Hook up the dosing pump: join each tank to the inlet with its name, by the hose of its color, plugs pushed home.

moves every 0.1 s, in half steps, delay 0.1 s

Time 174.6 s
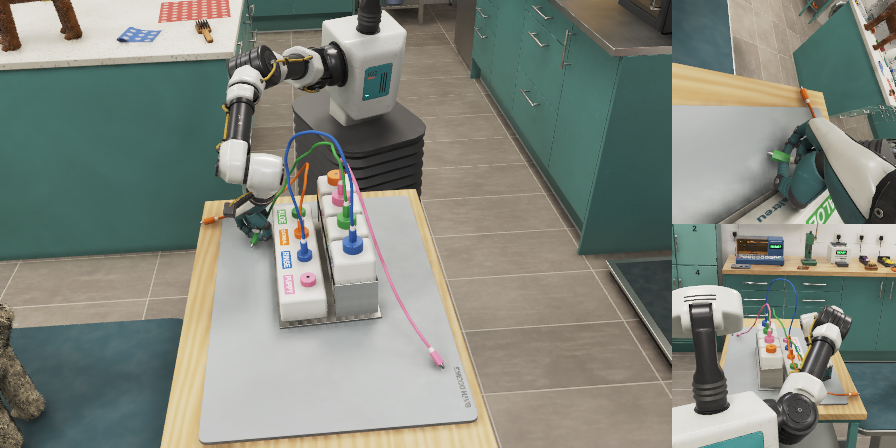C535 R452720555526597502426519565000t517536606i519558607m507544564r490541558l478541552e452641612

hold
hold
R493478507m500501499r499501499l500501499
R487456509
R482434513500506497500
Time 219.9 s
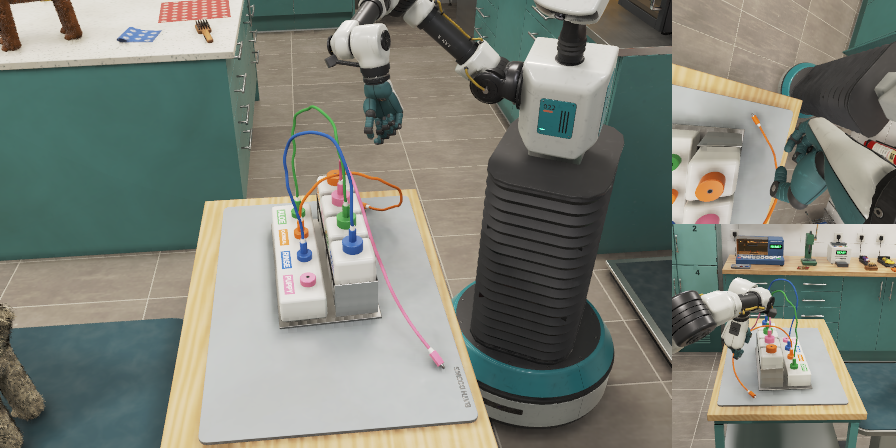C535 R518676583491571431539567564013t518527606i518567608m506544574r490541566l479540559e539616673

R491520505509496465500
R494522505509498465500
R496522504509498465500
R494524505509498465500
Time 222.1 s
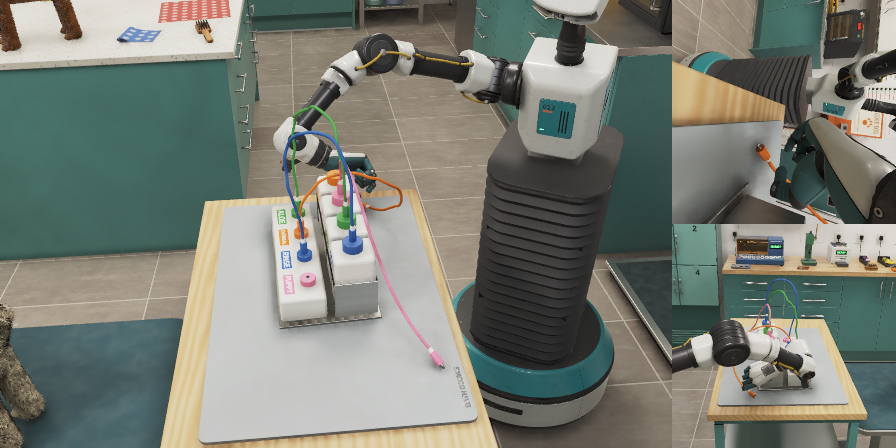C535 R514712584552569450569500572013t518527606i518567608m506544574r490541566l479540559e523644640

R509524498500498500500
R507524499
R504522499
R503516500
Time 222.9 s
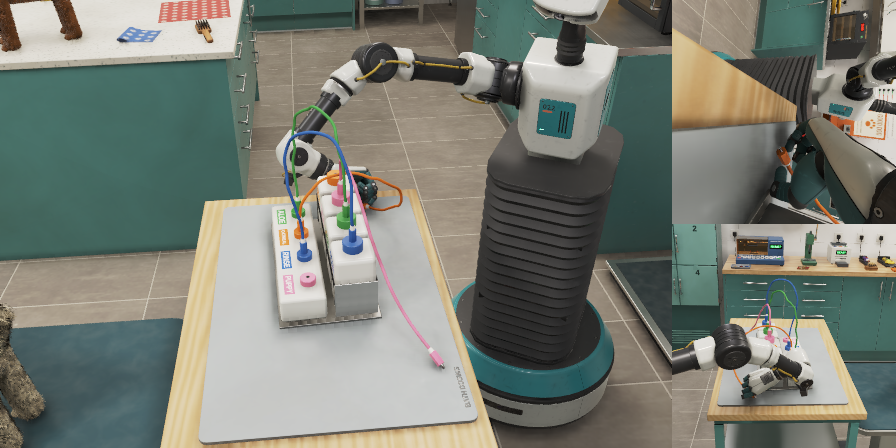C535 R515720584553569451568500573013t518527606i518567608m506544574r490541566l479540559e522648637

Rt500505500i500495500
hold
Ri501495500
Rt500502500i501495500
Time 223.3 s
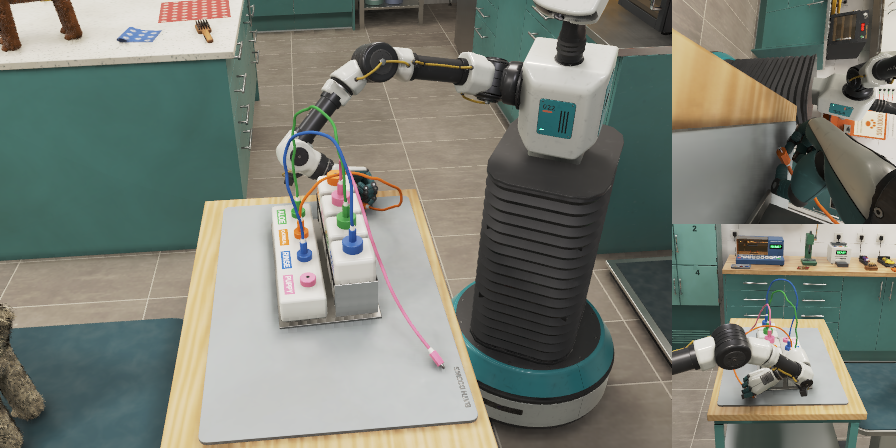C535 R515720584553569450568500573006t518531606i518562608m506544574r490541566l479540559e522648637

Ri501495500
Ri499500500
Rt500507496i501492495m500500499r500500499l500500499
Rt502518489i504483488m500500497r500500497l500500497
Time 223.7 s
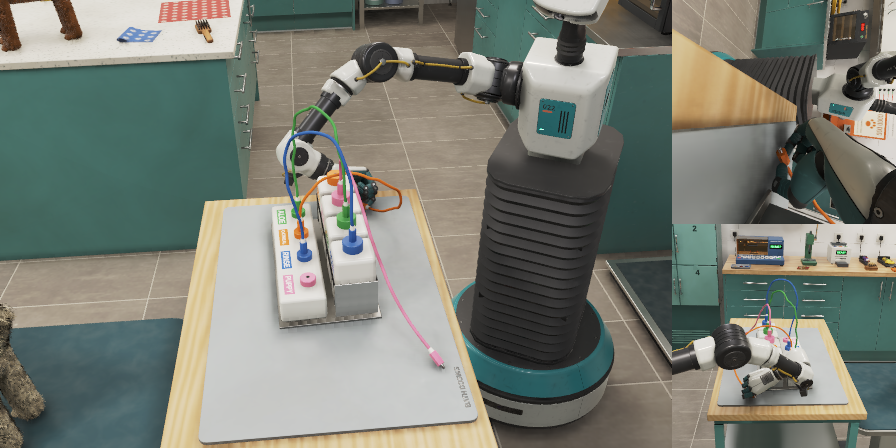C535 R515720584553569450568500573004t518532607i518560608m506544574r490541566l479540559e522648637

Rt503524484i505477483
Rt503522486i505478484m500500497r500500497l501500497
Rt503523486i505477484m500500497r500500497
Rm500500497l501501498
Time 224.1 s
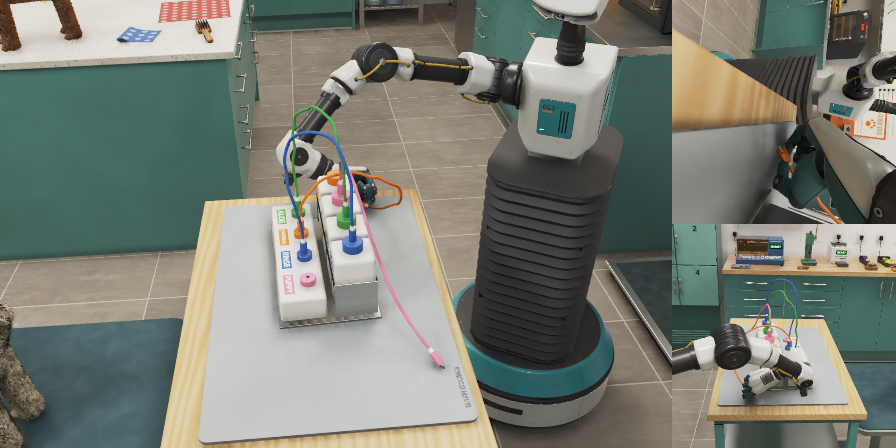C535 R515720584553569450568500573001t518535605i519558607m506544571r490540562l479540556e522648637

Ri505476483m500500497r500500497l500500498
hold
Rm500500497r499500497l500500498
hold
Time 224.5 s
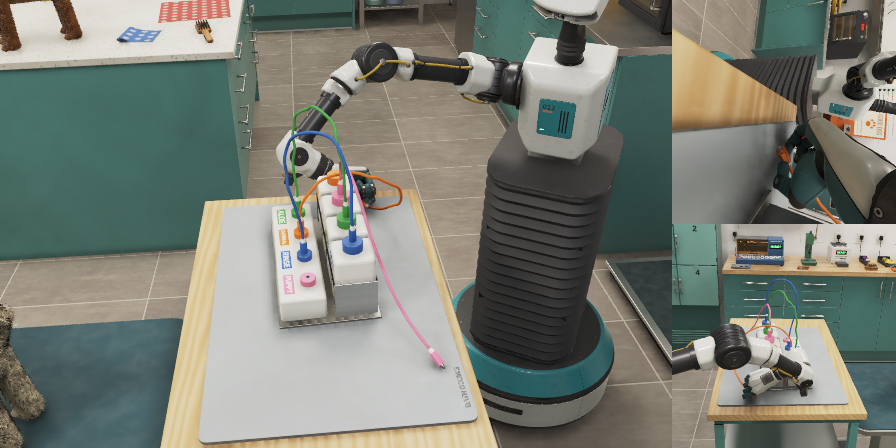C535 R515720584553569450568500573000t518536605i519558608m506544567r491540559l479540554e522648637

Ri505476482m500500497r500501498l500501498
hold
hold
R510488502500504500500m500501499r499501499l500501499
R518480505500510500500
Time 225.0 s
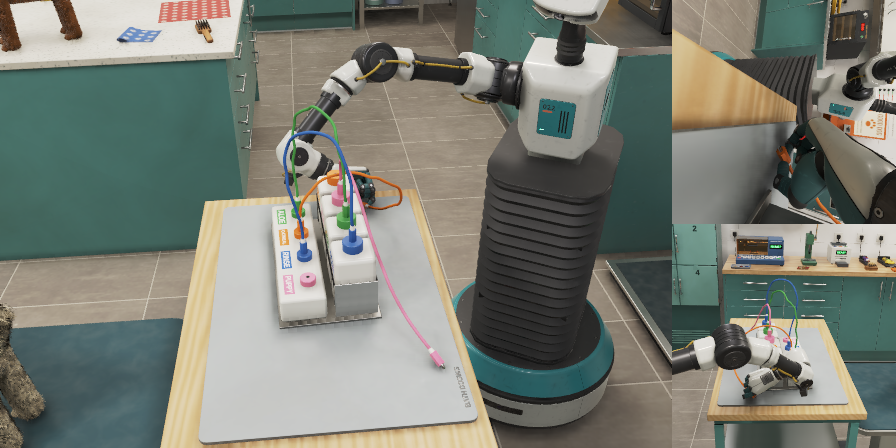C535 R515720584553569450568500573000t518536605i519558608m506544564r490541557l479541551e522648637

R531478510500520500500
R542484513500526500500r500502499
R550490514500530500500
R552496512500530500500
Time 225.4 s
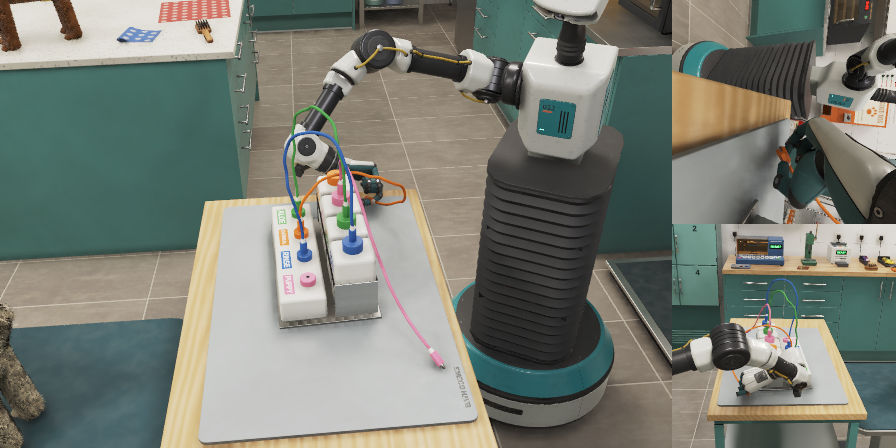C535 R520718585546569444577500564001t518536605i519558608m506545563r490542556l478542551e521644648

R549500512500530500500
R543506512500526500500
R532510509499518499500
R521510505499510499500
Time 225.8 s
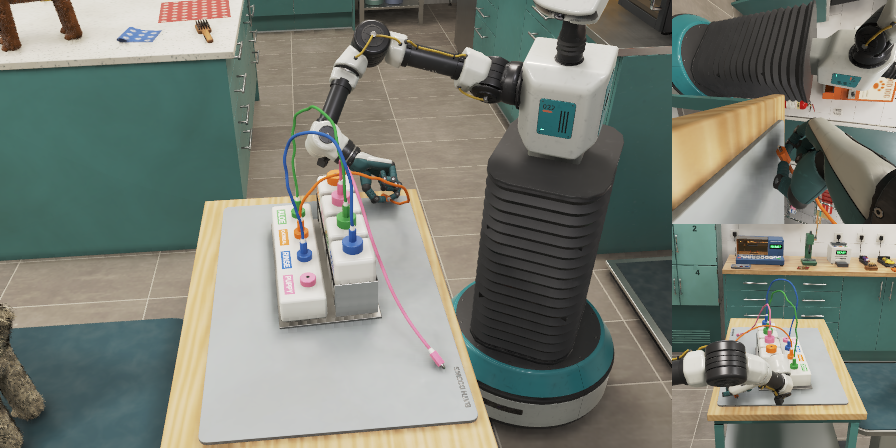C535 R529718587533569436589500546001t518536605i519558608m506545563r490543555l478542550e520647667

R510506502500504500500
Rt503518490i504481487
Rt501506497i501492496
Rt500499500i500501500
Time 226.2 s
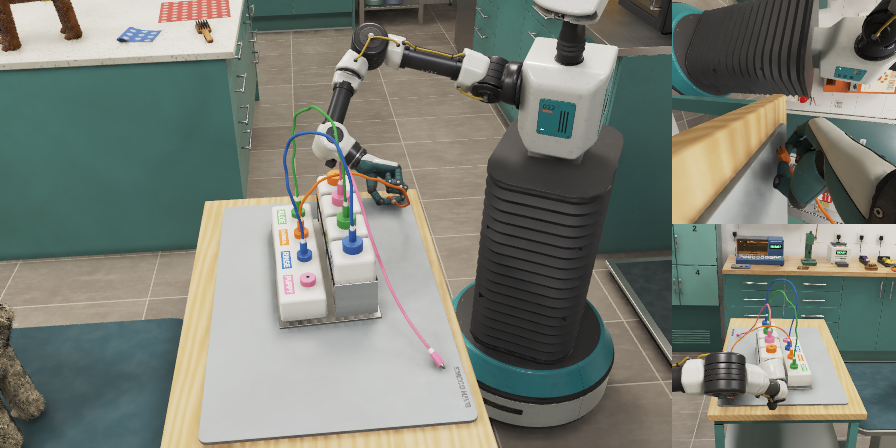C535 R531720587531569434591500542001t518536605i519558608m506545563r490543555l478542550e520650671

Rt500497500i500503500
Rt500495500i500504500
Rt499491500i499508499m500499505r500498504l500499504
Rt499493501m500498507l500499503
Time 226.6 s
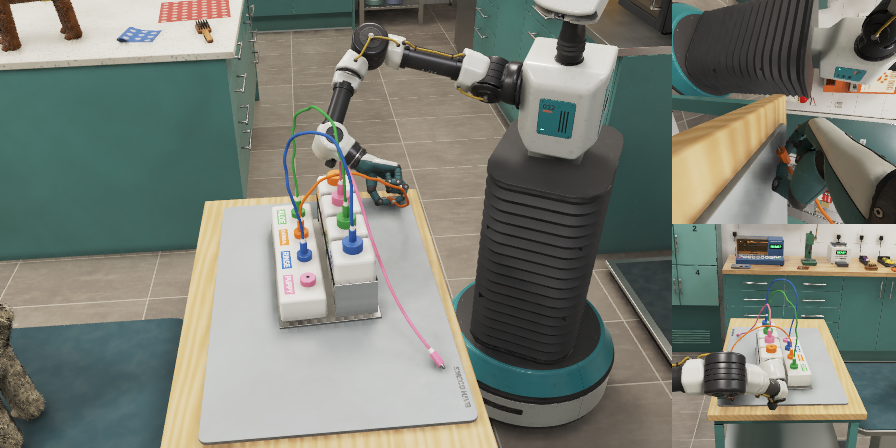C535 R531720587531569434591500542006t518532606i518561608m506545563r490543555l478542550e520650671

Rt499498501i499504500m500499507r500498507l501498505
R503494500t500501500m500500506r500499504l500499502
R503486500504502502500i500499500l500500502
R503478500510502505500r500500502l500500502
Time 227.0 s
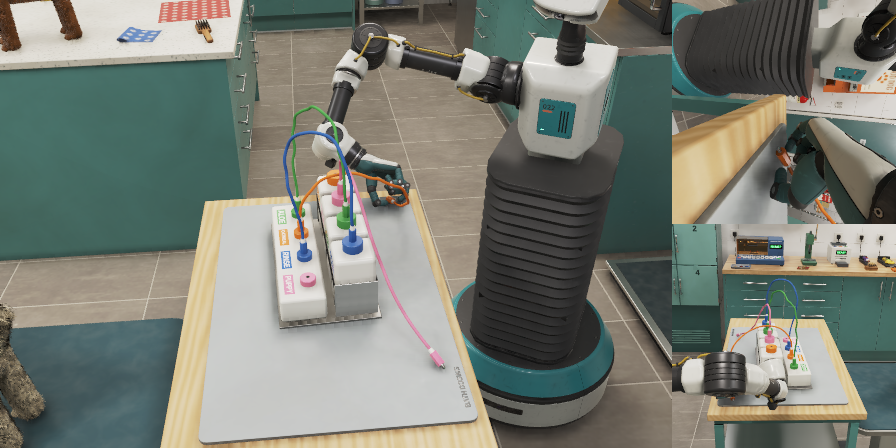C535 R531720587531569434591500542014t517526607i517568608m506543571r490541562l478540556e520650671

R504470502519502509500m500500501r500500502
R504466502528502513500r500500502
R504468499532502514500r500500502l501500502
R503478497535502514500
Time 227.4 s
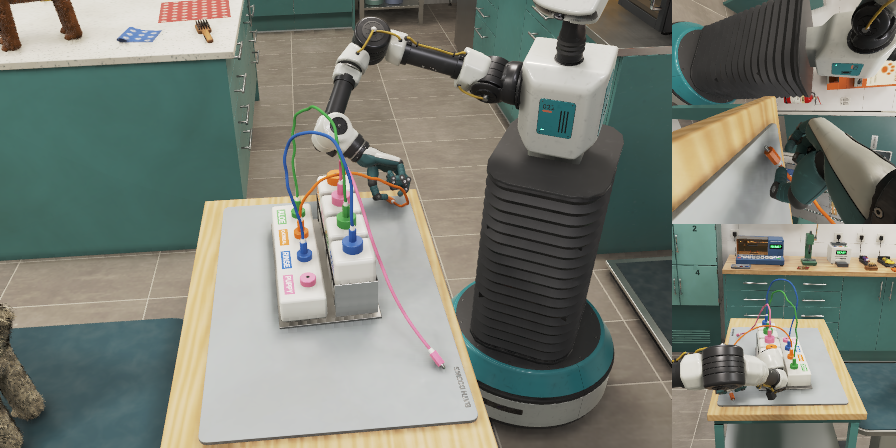C535 R531716588525578443591500541013t517527606i517567608m506543574r490541564l478540557e521645669

R501486499533502513500
R503492500533502513500
R504496502532502514500
R504496499532502514500
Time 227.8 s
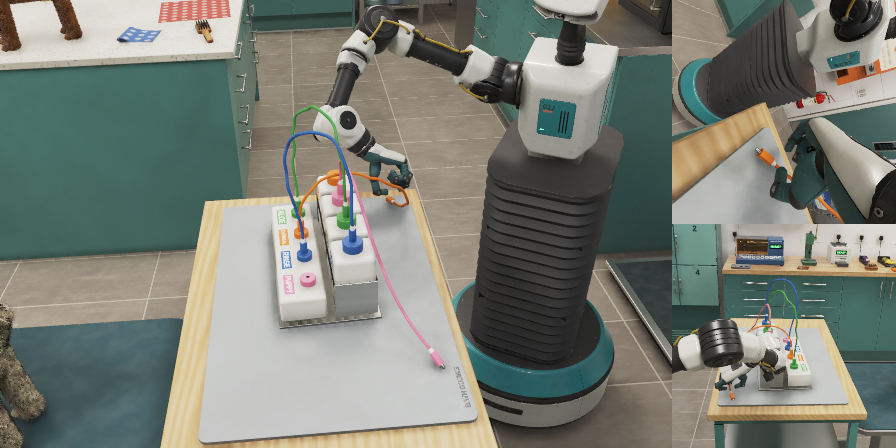C535 R531713588516592464592499539013t517527606i517567608m506543574r490541566l479540559e525634659

R503496500532502514500
R503496500531502513500
R503498500524502511500
R503498500517500506500
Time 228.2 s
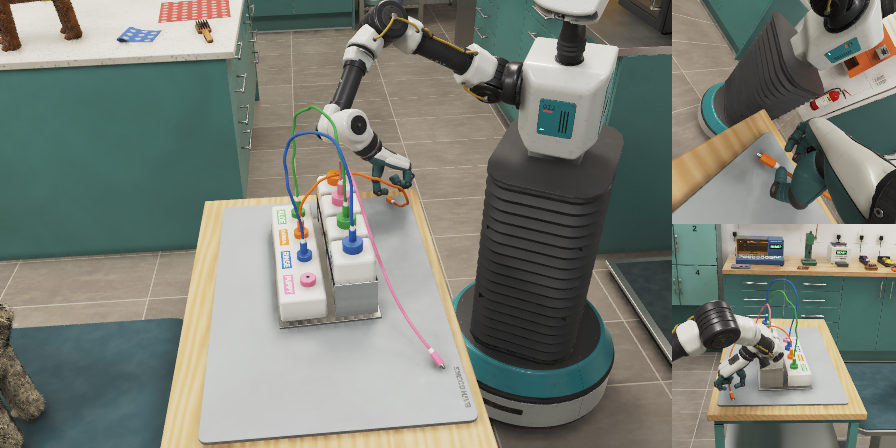C535 R531714589506599485593500538013t517527606i517567608m506543574r490541566l479540559e529628647

R503496500508500503500
R503496500
hold
hold
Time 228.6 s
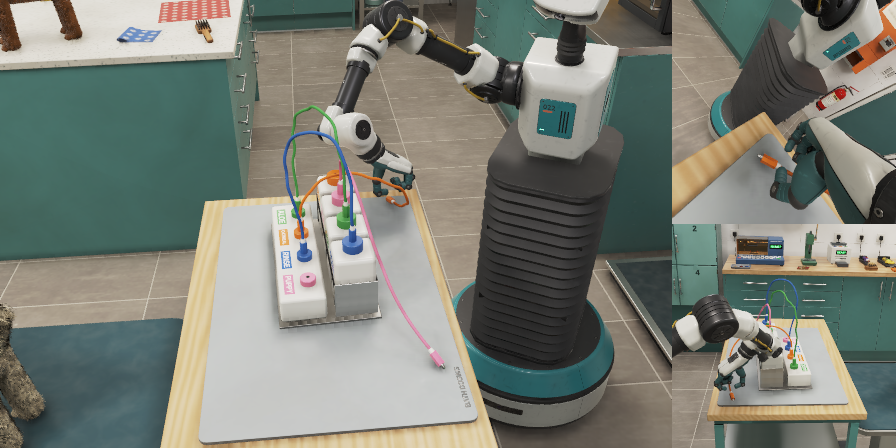C535 R530714589503600493593500538013t517527606i517567608m506543574r490541566l479540559e530627643

hold
R501506501504500502500
R500516500508500503500
R500524500510502505500
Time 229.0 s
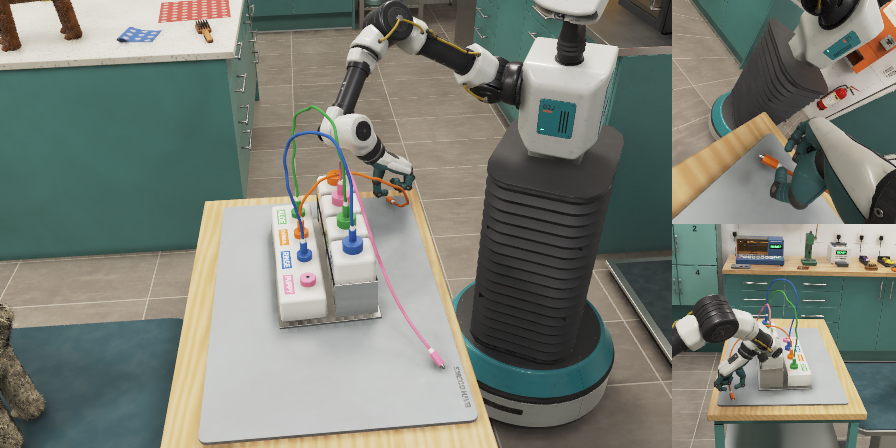C535 R530715589502600495593500538013t517527606i517567608m506543574r490541566l479540559e530627642

R500526500510502505500
R501522501
R503516503
R503508503
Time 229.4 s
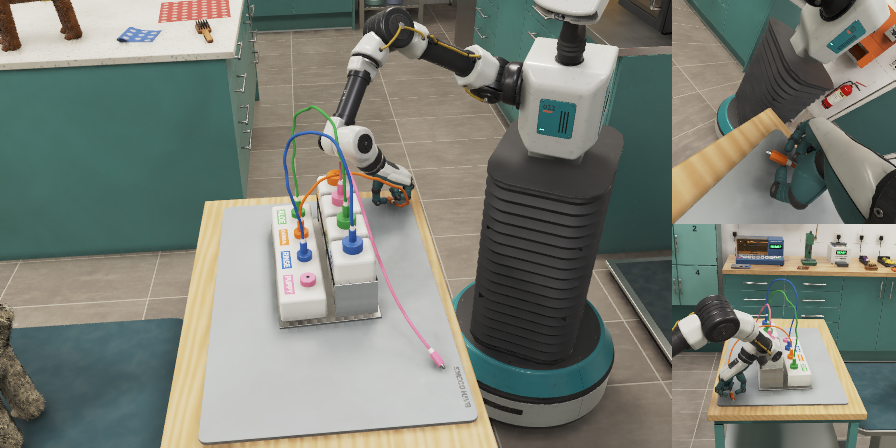C535 R530720589500600500593500537013t517527606i517567608m506543574r490541566l479540559e530629637

hold
R503496500
Rt500505500i500495500
hold
Ri500495500
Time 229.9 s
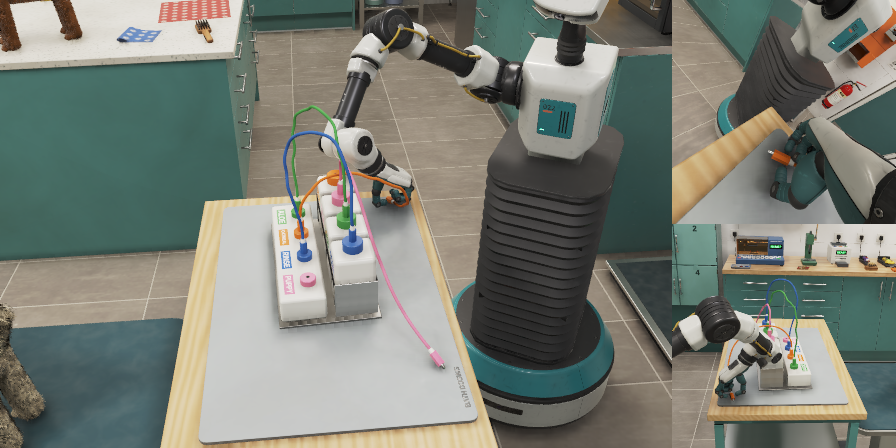C535 R530721589500600500593500537012t517528606i517566608m506543574r490541566l479540559e530629637

Ri500495500
Rt500501500i500495500
Rt500502500i500495500
Rt500499500i500499499
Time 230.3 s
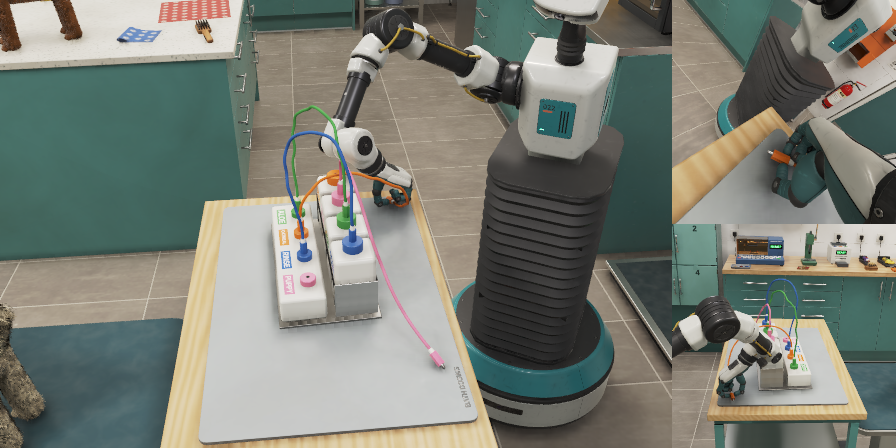C535 R530721589500600500593500537005t517532606i518560608m506543574r490541566l479540559e530629637

Rt501509495i502491494m500500499r500500499l500500499
Rt503519489i504483488m500500497r500500497l500500497
Rt504525484i505478484m500500497
Rt503523486i505479485m500500497r500500497l501501498
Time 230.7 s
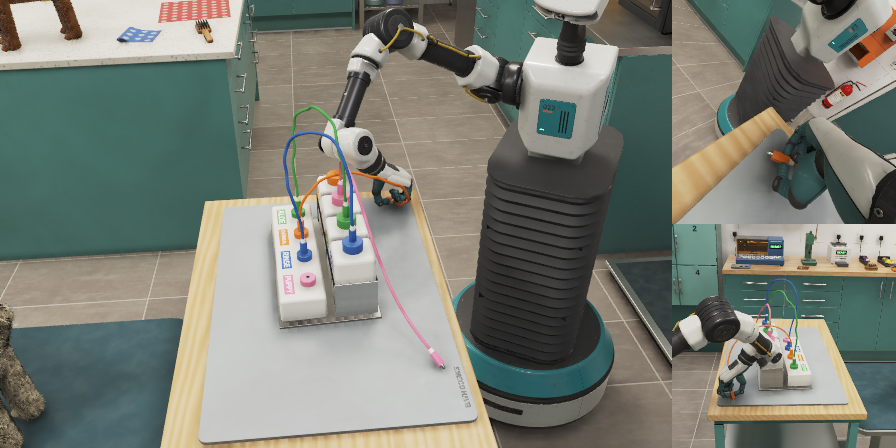C535 R530721589500600500593500537001t517534605i519557606m507543572r490541565l479540558e530629637

Rt503524485i505477484m500500497r500500497l501501498
Rm500500497l501501498
Rm500500497r500500497l500500498
hold
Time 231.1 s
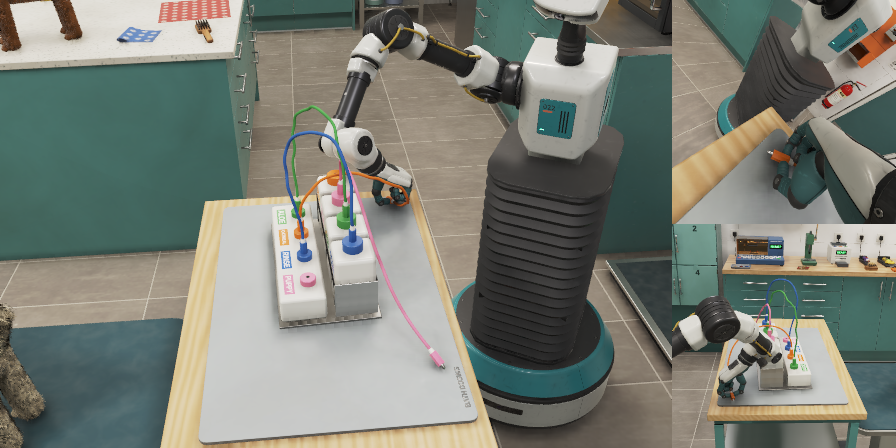C535 R530721589500600500593500537000t518535605i519558607m507543568r490541561l479541555e530629637

Rm500500497r500501497l500500498
hold
hold
R503476500501500501500m500501498r500501498l500501499
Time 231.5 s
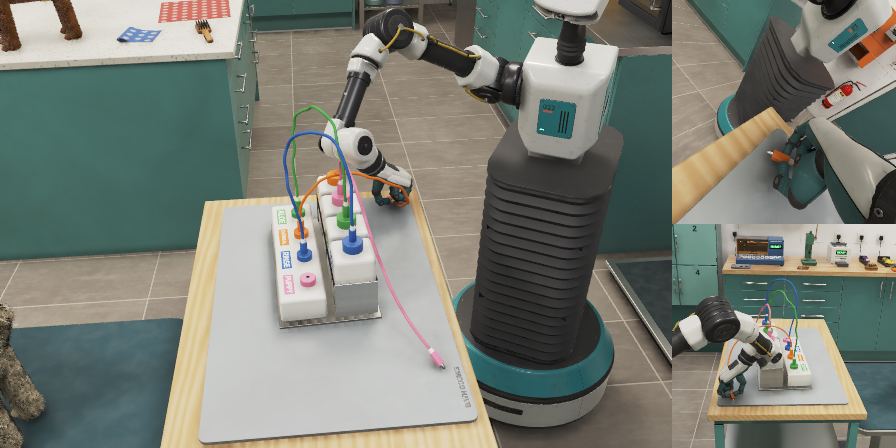C535 R530721589500600500593500537000t518535605i519558607m507543565r490541558l479541552e530629637

R503454500
R499426499494502500500
R493412498486504497500
R482408495476508495500
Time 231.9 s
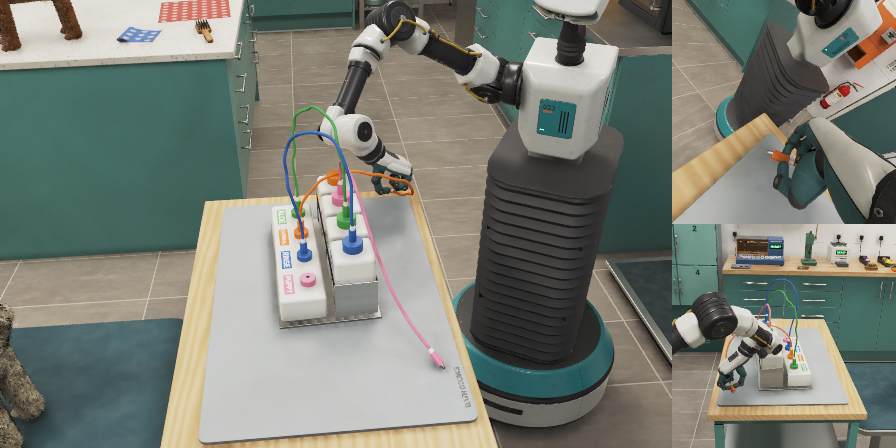C535 R529711589500600497593501536001t518535606i519558607m507544563r490542556l478542551e531626640

R475414493469510493500
R472422490464512493500
R472432490464512493500
R471440489465512494500
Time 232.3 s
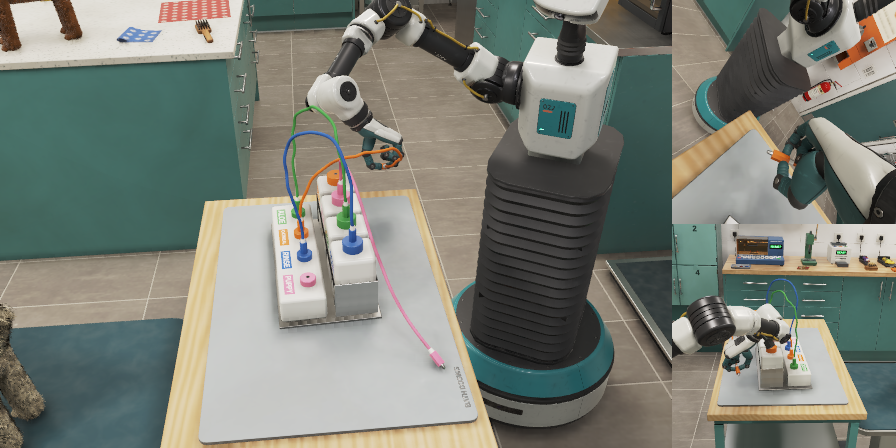C535 R524694586504597475596503529001t518535606i519558607m507544563r490542556l478542551e531624654

R471442486463512495500
R472448487463510495500
R472450487462510494500
R469456487462510494500
